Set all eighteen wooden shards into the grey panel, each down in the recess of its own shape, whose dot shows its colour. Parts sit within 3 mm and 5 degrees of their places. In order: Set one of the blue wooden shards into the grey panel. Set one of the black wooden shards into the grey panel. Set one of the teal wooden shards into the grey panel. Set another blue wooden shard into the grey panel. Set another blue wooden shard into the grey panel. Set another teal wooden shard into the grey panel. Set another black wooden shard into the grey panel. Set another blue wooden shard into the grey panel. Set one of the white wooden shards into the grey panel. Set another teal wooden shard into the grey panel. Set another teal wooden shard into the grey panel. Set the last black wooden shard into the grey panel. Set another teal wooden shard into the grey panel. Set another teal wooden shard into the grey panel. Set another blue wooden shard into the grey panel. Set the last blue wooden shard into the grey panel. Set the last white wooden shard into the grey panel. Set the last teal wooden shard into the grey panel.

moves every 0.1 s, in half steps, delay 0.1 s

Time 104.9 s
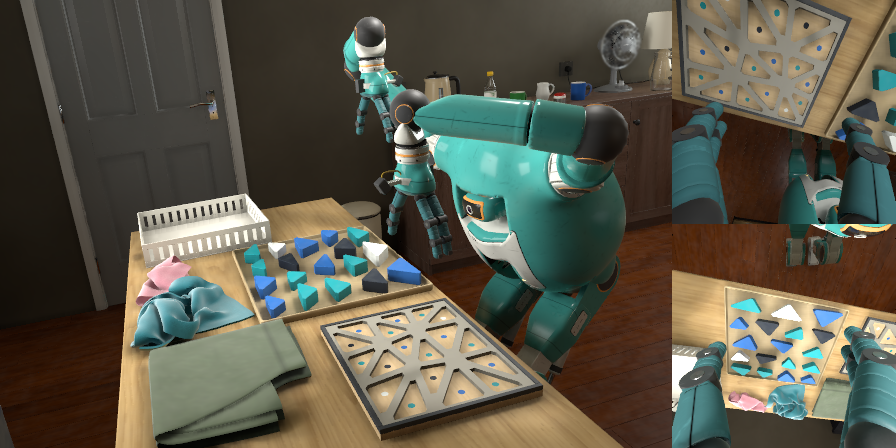C520 R517576605499600500551501414126t500425646i512574647m488574647e513539676 L526606500500600500450500586126t500575645i512426647m488426647e595559474

hold
B500498496
B500493487
B499485474
B498478461
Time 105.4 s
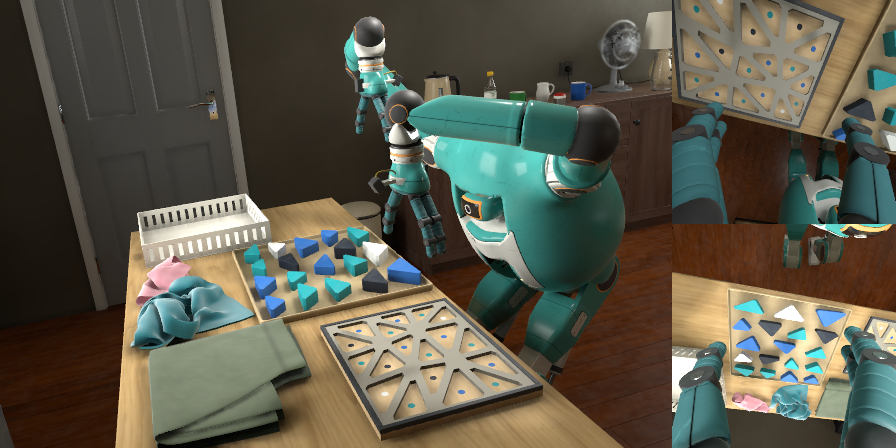C520 R516575609499600501549501413126t500425646i512574647m488574647e514539679 L523606503500600500452500588126t500575645i512426647m488426647e593559475

B497473452
B497470446
B497468443
B497468442
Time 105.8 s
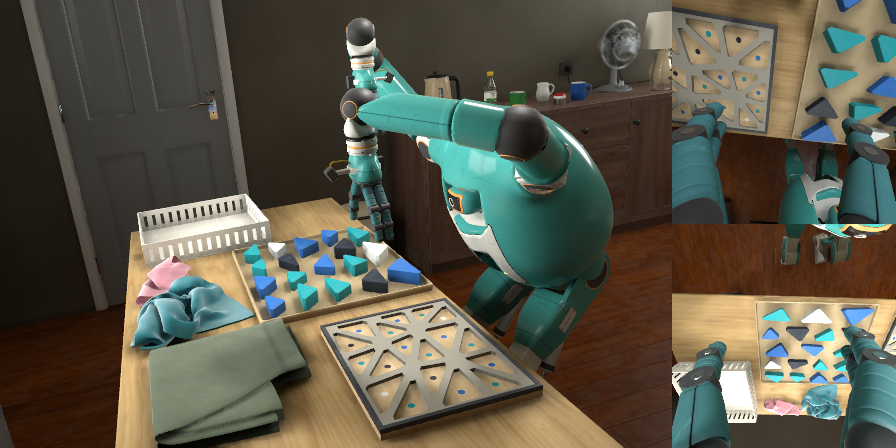C520 R512576639499600500533501406126t500425646i512574647m488574647e523539709 L500606534501600500468500595126t500575645i512426647m488426647e563559495

B497470445
B497474452
B498479461
B499485472
